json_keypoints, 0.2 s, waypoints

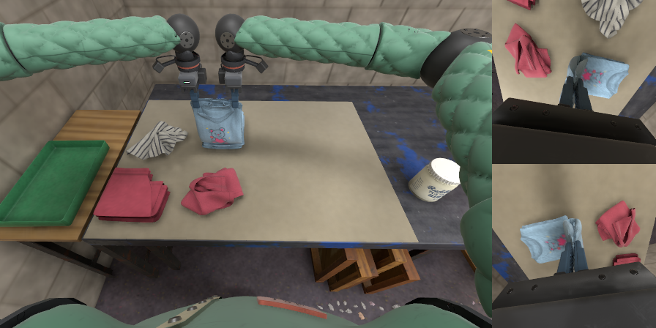R 742 37 1079, -3 0 -100, -100 0 3, 4. L 741 166 1079, -3 0 -100, 100 0 -3, 6. Base. Head 0 52. Camera 141 2 1520, 61 0 -79, 0 -100 0
{"right": {"points": [745.0, 36.8, 1198.9, 754.0, 36.8, 1078.6, 729.6, 36.8, 1079.2]}, "left": {"points": [744.4, 165.8, 1198.9, 754.2, 165.9, 1078.6, 728.2, 165.9, 1079.3]}, "base": [0.0, 0.0, 0.000], "head": [-0.001, 0.899]}

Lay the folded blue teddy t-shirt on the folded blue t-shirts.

{"right": {"points": [765.4, 36.9, 1188.3, 767.9, 36.7, 1067.9, 747.9, 36.7, 1069.2]}, "left": {"points": [765.2, 166.1, 1188.5, 770.9, 166.1, 1067.9, 744.5, 166.1, 1069.6]}, "base": [-0.2, -0.4, 0.000]}
